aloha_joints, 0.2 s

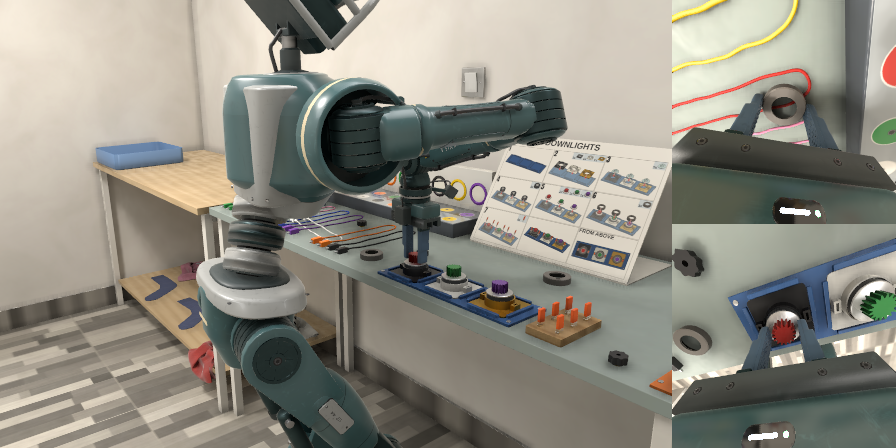R joints 95 14 -111 120 -97 71 -80, 296 -10 51, 1 0 -100, 11 -99 1, 37. L joints 75 75 -100 42 -74 72 -145, 362 707 17, -2 0 -100, 94 -33 -2, 55. Torso joints 370. Base. Camera -372 -1037 456, 41 87 -26, 90 -43 -3
[1.315, 1.311, -1.748, 0.727, -1.299, 1.255, -2.532, 0.50, 1.652, 0.240, -1.942, 2.094, -1.686, 1.233, -1.388, 0.33, 0.370, 0.000, 0.000, 0.000]

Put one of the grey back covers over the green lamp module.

[1.346, 1.328, -1.742, 0.752, -1.327, 1.280, -2.518, 0.45, 1.687, 0.254, -1.905, 2.109, -1.637, 1.258, -1.401, 0.62, 0.370, 0.000, 0.000, 0.000]
